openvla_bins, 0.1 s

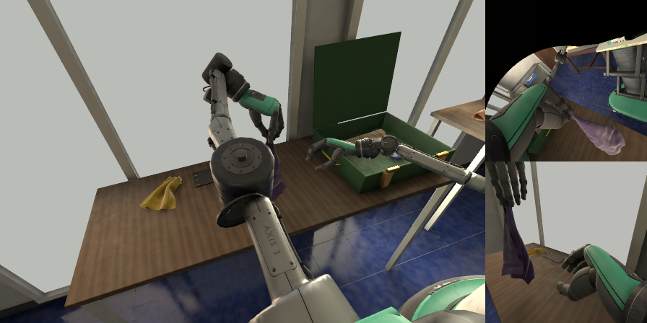R 245 5 779, -68 67 31, -57 -74 34, 29, tips 15 25 124, 21 69 125, 4 69 125, -13 70 121, -27 72 109. L 76 -65 623, 25 78 57, -92 0 40, 0, tips 13 -44 124, 23 -48 125, 3 -50 126, -12 -47 121, -28 -49 109. Base. Camera 700, -8 -77 -63

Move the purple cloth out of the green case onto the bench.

126 128 130 116 124 131 79 128 128 128 128 128 128 128 128 128 128 128 128 128 128 128 128 128 128 128 128 128 0 128 128 128 128 128 128 128 128 128 128 128 128 128 128 128 128 128 128
